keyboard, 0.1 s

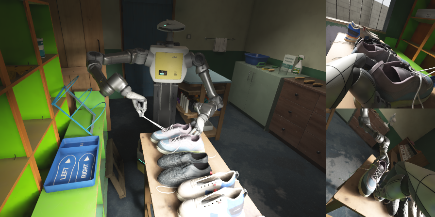R -106 499 958, 12 97 -19, 98 -9 15, 0, tips 18 50 134, 17 60 137, 7 48 68, -11 47 60. L 162 632 971, -77 63 -10, -11 2 99, 66, tips 11 -5 134, 27 -87 136, 8 -88 135, -11 -91 131. Base. Camera 869, 2 43 90, 100 -5 0

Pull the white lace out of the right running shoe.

R> a6 r4 s1 j1 L> x15
